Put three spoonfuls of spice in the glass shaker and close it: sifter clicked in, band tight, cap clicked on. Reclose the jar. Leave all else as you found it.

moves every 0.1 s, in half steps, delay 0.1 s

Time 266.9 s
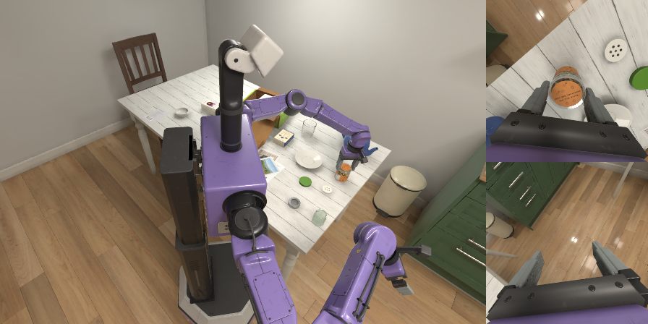C544 R622682325564576494491500400093e530643266 L638723472501600500400501500066e560639486

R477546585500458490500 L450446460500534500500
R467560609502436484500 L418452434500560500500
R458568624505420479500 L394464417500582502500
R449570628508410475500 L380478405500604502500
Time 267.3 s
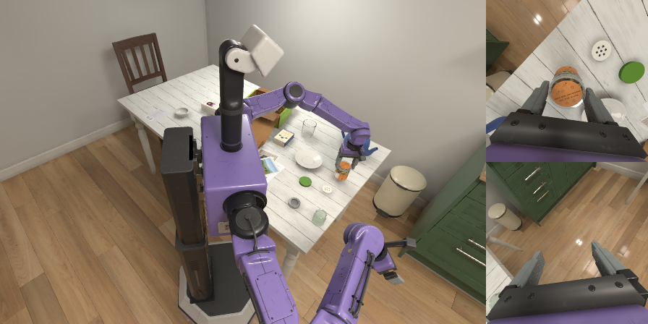C544 R620688335568574505508500400091e531644266 L633716467501600500401501514067e557632490

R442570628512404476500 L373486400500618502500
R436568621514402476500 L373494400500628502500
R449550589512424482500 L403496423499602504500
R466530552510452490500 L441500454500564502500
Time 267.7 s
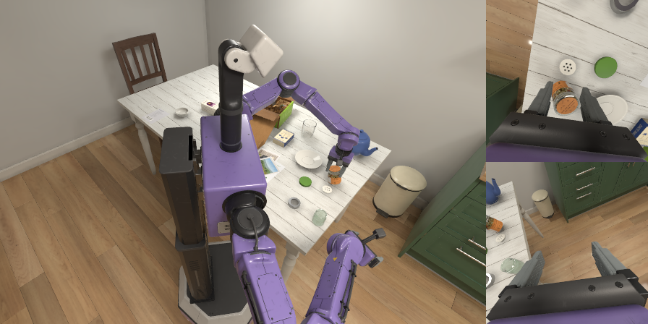C544 R611700357563563546559500419091e529646266 L612713451502600500430501572053e550623497

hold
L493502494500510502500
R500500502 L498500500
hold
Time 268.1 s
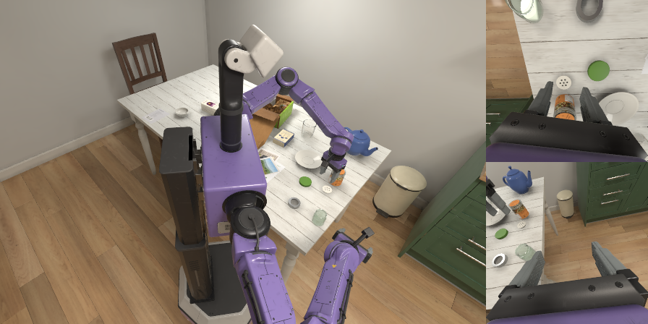C544 R608703361557559557570500429091e528647266 L607713447501600500445501584053e550622497

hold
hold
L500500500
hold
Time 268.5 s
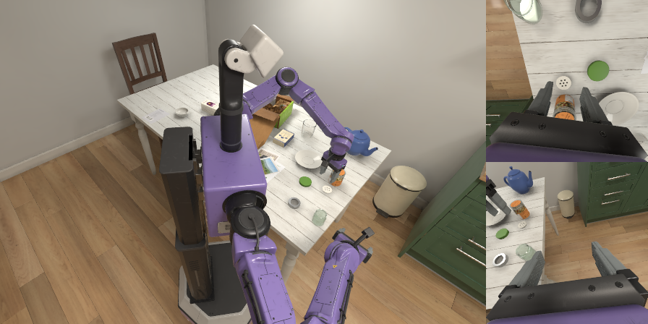C544 R608703361557559557570501429091e528647266 L607713447500600500446500584053e550622497

L500500500500500500538
L508500508500494500500
L521500517500484500500
L545498537500458500500
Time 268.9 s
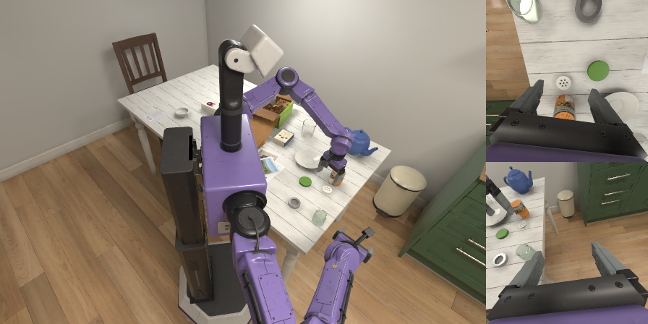C544 R608703361557559557570501429091e528647266 L607713447500600500445500583091e550622497

L567498556500430500500
L584496572500406500500
L591496578500396500500
L581496569500410500500
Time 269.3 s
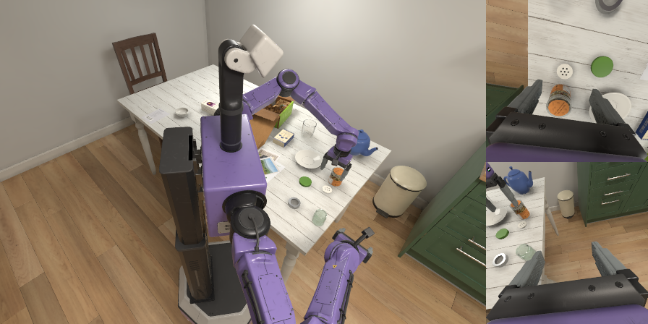C544 R608703361557559557570501429091e528647266 L617713456500600500419500559091e552625496

L564496553500434500500
L540498534500462498500
hold
hold
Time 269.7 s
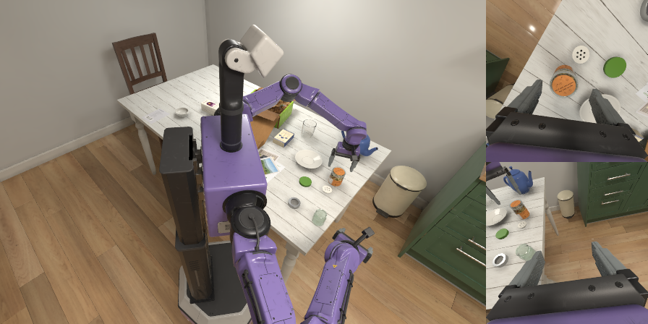C544 R608703361557559557570501429091e528647266 L627713463499600499404500528091e554628494

hold
hold
L502510500
L502524502
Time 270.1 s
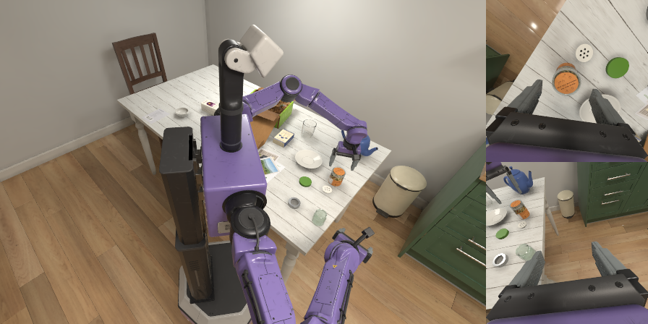C544 R608703361557559557570501429091e528647266 L628713464500600500403500525091e554628494

L502542502
L500554502502502500500
L500554500
L500546500
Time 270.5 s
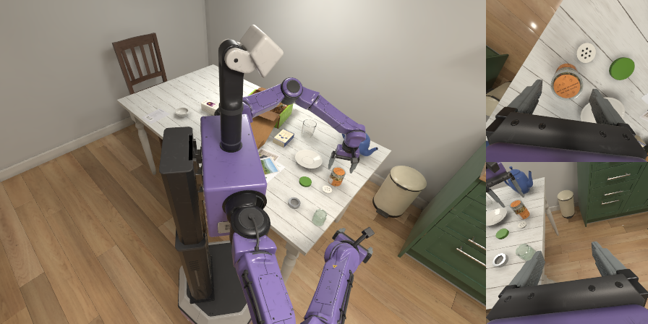C544 R608703361557559557570501429091e528647266 L628720465500600500403500526091e556632493

L500530500500500500500
hold
hold
hold
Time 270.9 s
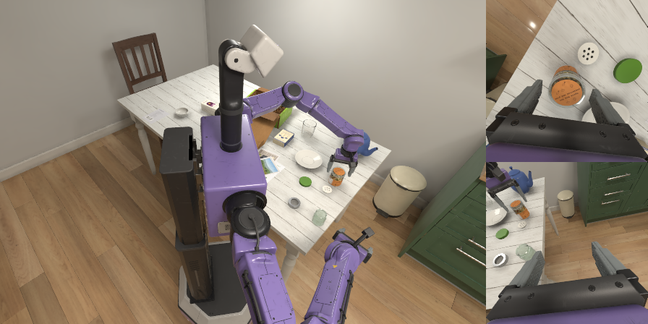C544 R608703361557559557570501429091e528647266 L628724465500600500403500526091e556634492

L500500500500500500462
hold
hold
hold
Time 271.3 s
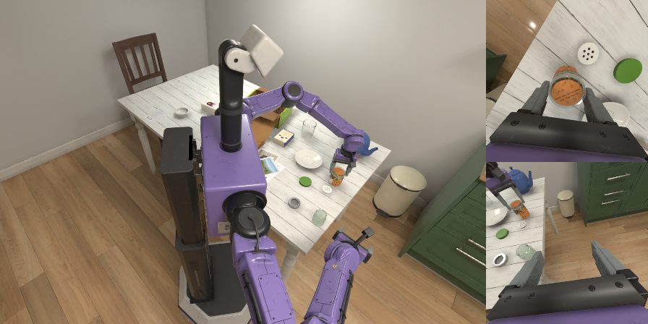C544 R608703361557559557570501429091e528647266 L628724465500600500403500526065e556634492

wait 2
R490508510500494498500 L500486500
R477518521503486497500 L497470497500502500500
R453536545507466495500 L476452480500516500500
R433546561510448492500 L453446463500532500500
R433544561512444492500 L443454454500542500500
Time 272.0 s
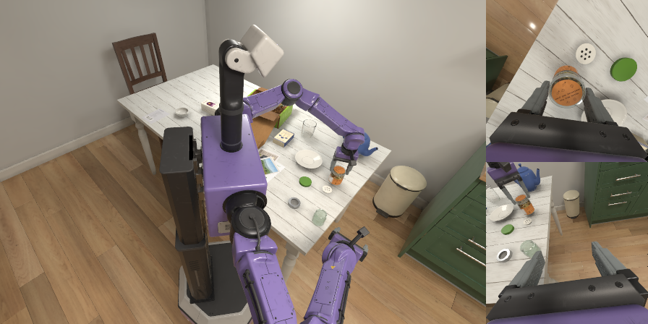C544 R603707367550557566579501439091e530647266 L625718462500600500405500531065e555630494

R444536549512452492500 L447470455500544500500
R461526536510462494500 L453484461500540502500
R469524530509466496500 L457492464500538502500
R469522528507468495500 L458494466500538502500
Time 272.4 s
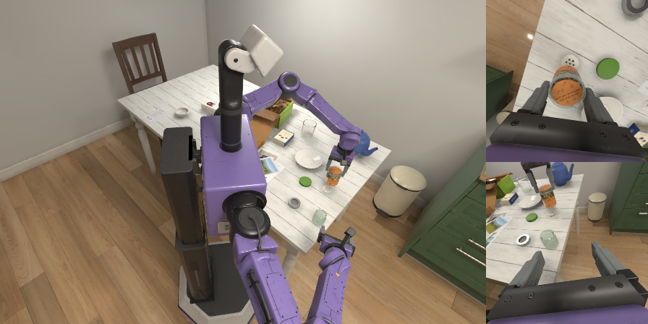C544 R595712373534552579592501460091e533648267 L617714456500600501415500552065e552626496

R467522529509466496500 L456494466500540500500
R450528540513452495500 L440494450500562500500
R435538551517434496500e545552527 L419492433500588500500
R418546564525418497500 L398494416500614502500
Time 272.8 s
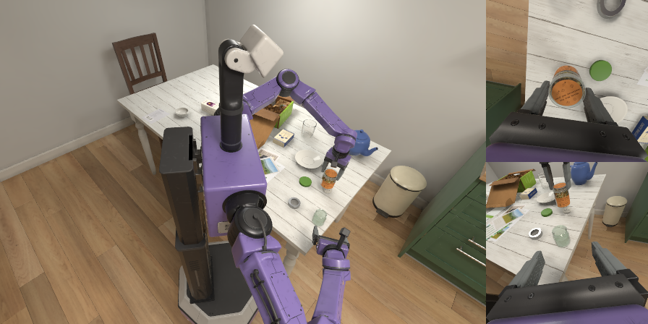C544 R589716378519548586597501478091e536650268 L611714450501600501429500570065e551624497

R408550570529410500500 L387494409500630502500
R404554571528410502500 L384496406500638502500
R402556570526416504500 L382498404500642502500
R415552559520432504500 L378500403500642502500
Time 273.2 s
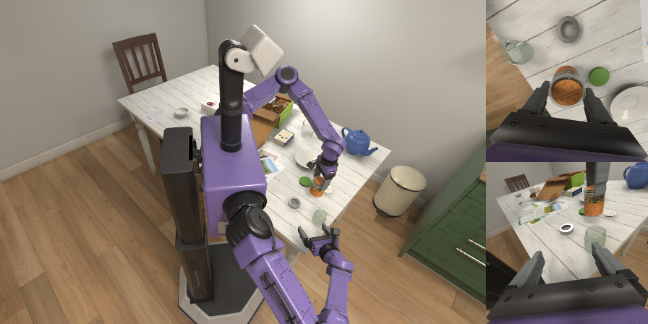C544 R574725390473533590596501529091e550664279 L592713435501600500498500600065e550619496

R432542546511450505500 L377504401500640502500
R457526527505472503500 L375506398500634502500
R477514513502486500500 L375510398500626502500
L384516406500608502500
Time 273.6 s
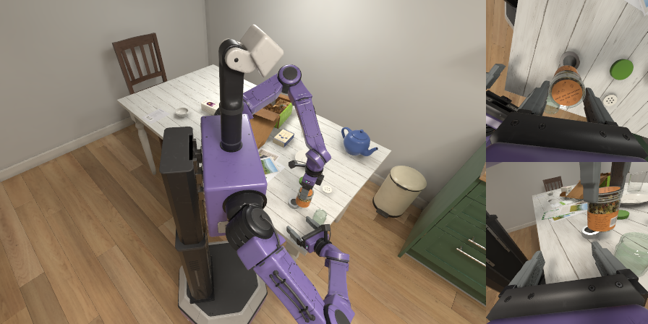C544 R565730396453528584587500549091e557671287 L573714419500600500565499576065e553616489

R498502502 L397526419500586502500
L425534442500558500500e527506436
L455540465500534500500e521512451
L477540483e517516471
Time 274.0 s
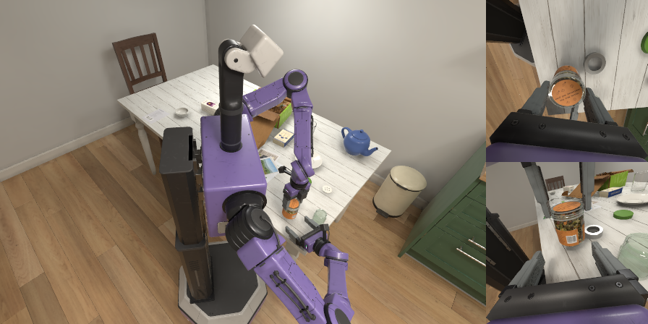C544 R565731396452528583587500550091e557671287 L559718409500600501589499545065e557617478

L491538494e513518478
L497528497
hold
hold
